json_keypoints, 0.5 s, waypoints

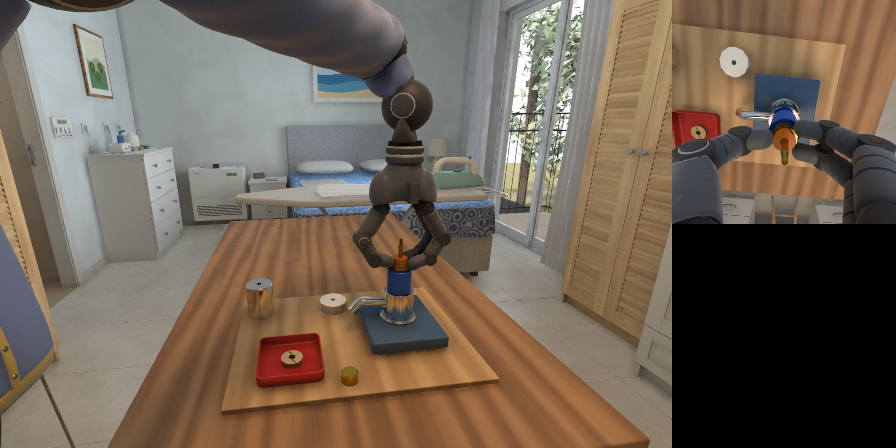R 836 89 954, 0 1 -100, 99 13 0, 22, tips 0 -24 158, 15 21 159, -15 21 159. Base. Camera 698 -468 1197, 5 96 -28, 100 -5 -1
{"arm": {"points": [836.5, 87.9, 1073.6, 815.6, 85.8, 953.6, 857.1, 91.2, 953.6], "thumb": [0.0, -23.8, 158.0], "index": [15.2, 20.5, 158.8], "middle": [-15.2, 20.6, 159.2]}, "base": [0.0, 0.0, 0.000]}

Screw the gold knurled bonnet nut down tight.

{"arm": {"points": [838.4, 88.7, 1071.6, 814.0, 82.9, 951.6, 862.5, 95.4, 951.6], "thumb": [0.0, -28.9, 158.1], "index": [15.2, 25.3, 158.6], "middle": [-15.2, 25.3, 158.9]}, "base": [0.0, -0.1, -0.001]}
